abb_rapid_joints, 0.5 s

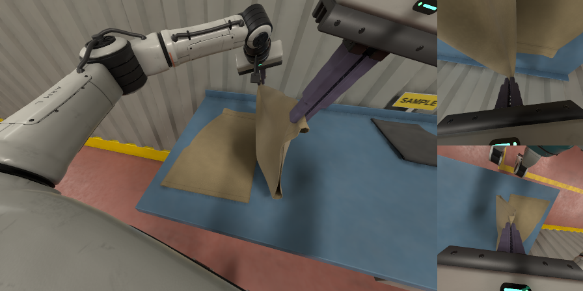R joints 109 21 -65 98 -73 102 -110, 400 -8 1104, 15 25 -96, -26 94 21, 3. L joints 99 21 -88 68 63 -67 74, 739 119 1017, 71 -4 -71, -25 92 -30, 3. Torso joints 279. Base. Head 24 46. Camera 144 33 1250, 64 28 -72, 41 -91 0
T_ROB_R: MoveAbsJ [108.9,20.9,-65.5,97.5,-73.5,101.8,-110.3], vmax, fine, tool0;
T_ROB_R: g_MoveTo 2.6;
T_ROB_L: MoveAbsJ [99.4,21.2,-87.8,68.2,63.3,-66.7,74.4], vmax, fine, tool0;
T_ROB_L: g_MoveTo 3.1;
Set_torso [279.3];
Set_base [0.0,0.0,0.0];
Set_head [24.1,45.7];

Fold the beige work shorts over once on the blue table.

T_ROB_R: MoveAbsJ [109.3,26.6,-65.6,101.9,-72.3,102.1,-106.8], vmax, fine, tool0;
T_ROB_R: g_MoveTo 0.7;
T_ROB_L: MoveAbsJ [98.3,13.3,-86.2,61.1,63.9,-64.8,70.6], vmax, fine, tool0;
T_ROB_L: g_MoveTo 1.0;
Set_torso [280.9];
Set_base [0.0,0.0,4.0];
